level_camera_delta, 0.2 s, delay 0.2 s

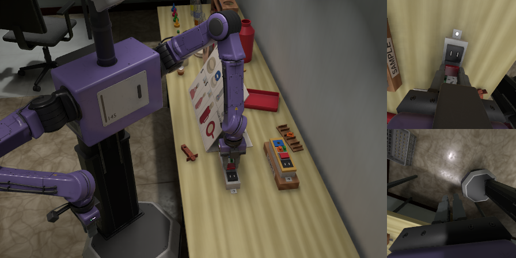R -318 1042 699, 0 100 -1, -68 0 74, 13. L 143 1118 1044, 0 100 0, -99 0 -12, 32. Base. Camera 1185, 0 67 75, 100 0 0

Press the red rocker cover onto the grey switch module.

R500500500 L500508500500500500510 B500500500
